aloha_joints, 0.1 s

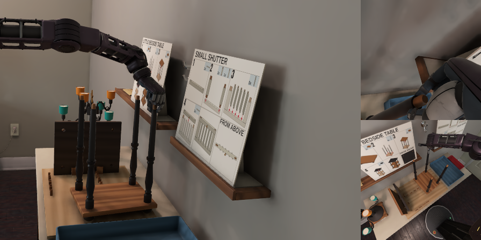R joints 96 10 -121 44 78 -68 87, 691 -150 413, -1 0 -100, 71 -71 0, 7, tips 11 26 104, 13 52 105, 6 38 53, -8 35 48, -18 34 43. Torso joints 900. Base. Camera 271 -1473 707, 36 91 -23, 93 -35 9
[1.681, 0.174, -2.116, 0.774, 1.365, -1.187, 1.511, 0.08, 0.011, 0.026, 0.104, 0.013, 0.052, 0.105, 0.006, 0.038, 0.053, -0.008, 0.035, 0.048, -0.018, 0.034, 0.043, 0.900, 0.000, 0.000, 0.000]

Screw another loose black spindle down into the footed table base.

[1.675, 0.161, -2.111, 0.747, 1.372, -1.204, 1.516, 0.00, 0.016, 0.041, 0.100, 0.015, 0.040, 0.101, 0.006, 0.038, 0.053, -0.008, 0.035, 0.048, -0.018, 0.035, 0.043, 0.900, 0.000, 0.000, 0.000]
